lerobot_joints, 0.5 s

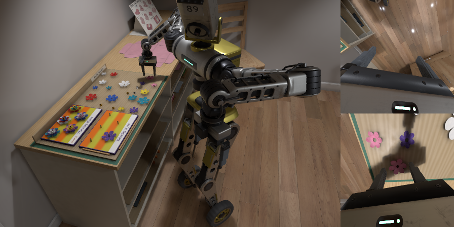R joints 78 136 -116 116 -98 56 -73, 63 -541 57, 0 0 -100, 80 -60 0, 61. L joints 12 115 0 108 118 -95 16, 323 429 349, 0 0 -100, 0 100 0, 110. Torso joints 464. Base. Camera 690 855 949, -37 -68 -63, -86 51 -4
{"right_j1.pos": 78.1, "right_j2.pos": 136.4, "right_j3.pos": -116.0, "right_j4.pos": 115.7, "right_j5.pos": -97.5, "right_j6.pos": 55.7, "right_j7.pos": -73.4, "right_grip.pos": 56, "left_j1.pos": 12.1, "left_j2.pos": 115.1, "left_j3.pos": 0.4, "left_j4.pos": 107.7, "left_j5.pos": 117.5, "left_j6.pos": -94.5, "left_j7.pos": 16.3, "left_grip.pos": 100, "t1.pos": 464.2, "forward.pos": 0.0, "left.pos": 0.0, "turn_left.pos": 0.0}

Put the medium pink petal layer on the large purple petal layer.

{"right_j1.pos": 78.1, "right_j2.pos": 135.1, "right_j3.pos": -119.2, "right_j4.pos": 112.9, "right_j5.pos": -97.6, "right_j6.pos": 52.4, "right_j7.pos": -74.7, "right_grip.pos": 56, "left_j1.pos": 12.2, "left_j2.pos": 115.0, "left_j3.pos": 0.2, "left_j4.pos": 107.9, "left_j5.pos": 117.4, "left_j6.pos": -94.4, "left_j7.pos": 16.4, "left_grip.pos": 100, "t1.pos": 465.4, "forward.pos": -0.1, "left.pos": 0.0, "turn_left.pos": 0.0}
